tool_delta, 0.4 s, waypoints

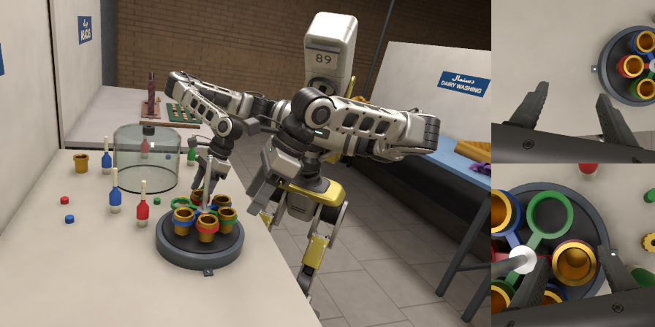R -65 448 802, -29 94 -18, -52 0 85, 61. L 63 294 526, -34 94 -1, -3 0 100, 60. Base. Camera 571, 6 39 92, 99 -16 0

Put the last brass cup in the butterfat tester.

R506502484 B500500500
